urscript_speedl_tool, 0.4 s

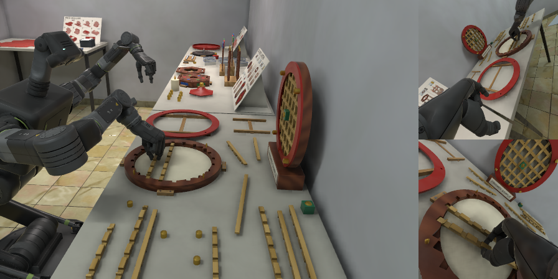R -168 515 955, 5 100 -1, 100 -5 -7, 1, tips 16 35 124, 17 57 126, 7 45 63, -10 43 56, -21 40 52. L -294 394 1514, 13 98 -12, -73 18 66, 41, tips 15 -8 124, 15 -85 126, 6 -44 74, -10 -40 66, -21 -39 60. Base. Camera 547, 1 42 91, 100 -4 0

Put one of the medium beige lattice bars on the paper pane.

speedl(in_tool([0.000, 0.000, 0.013, 0.00, 0.00, 0.00]), a=5) # right
rq_move(255) # right
set_thumb([0.000, 0.000, 0.000]) # right
set_index([0.000, 0.000, 0.000]) # right
set_middle([0.000, 0.000, 0.000]) # right
set_ring([0.000, 0.000, 0.000]) # right
set_little([0.000, 0.000, 0.000]) # right
speedl(in_tool([0.000, 0.000, 0.000, 0.00, 0.00, 0.00]), a=5) # left
rq_move(147) # left
set_thumb([0.000, 0.000, 0.000]) # left
set_index([0.000, 0.000, 0.000]) # left
set_middle([0.000, 0.000, 0.000]) # left
set_ring([0.000, 0.000, 0.000]) # left
set_little([0.000, 0.000, 0.000]) # left
set_base([0.000, 0.000, 0.000])
